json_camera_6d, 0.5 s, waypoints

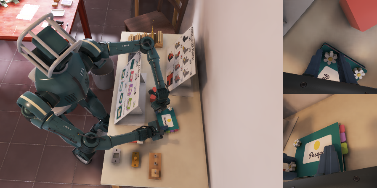R 151 207 1436, 72 -9 69, 28 95 -16, 0. L 115 108 1497, -2 53 85, 85 -43 29, 32. Base. Camera 1354, 2 -53 -85
{"right": {"position": [0.151, 0.207, 1.436], "rotation": [0.638, -0.304, -0.707, 0.277, 0.948, -0.158], "gripper": 0.000}, "left": {"position": [0.115, 0.108, 1.497], "rotation": [-0.519, -0.731, 0.444, 0.855, -0.433, 0.286], "gripper": 0.032}, "base": [0.000, 0.000, 0.000]}

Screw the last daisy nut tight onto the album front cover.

{"right": {"position": [0.151, 0.209, 1.437], "rotation": [0.643, -0.304, -0.703, 0.273, 0.949, -0.160], "gripper": 0.000}, "left": {"position": [0.116, 0.108, 1.498], "rotation": [-0.941, -0.296, 0.166, 0.338, -0.796, 0.503], "gripper": 0.036}, "base": [0.000, 0.000, 0.000]}
